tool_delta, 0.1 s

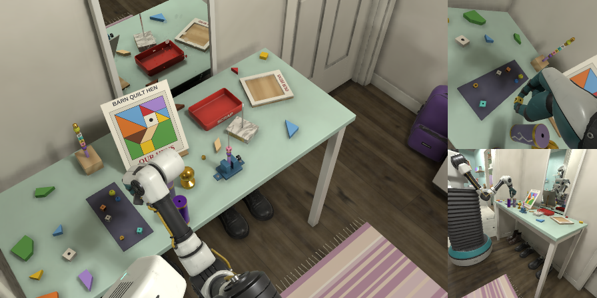R -256 1104 705, 0 100 0, -88 0 48, 1, tips 16 35 124, 16 59 126, 7 45 62, -10 42 56, -22 42 51. Base. Camera 2019, -1 78 62, 100 2 0

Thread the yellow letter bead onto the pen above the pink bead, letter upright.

R461481469501500506499t501511497i501488496m500500500r500500500l500500500 B500500500
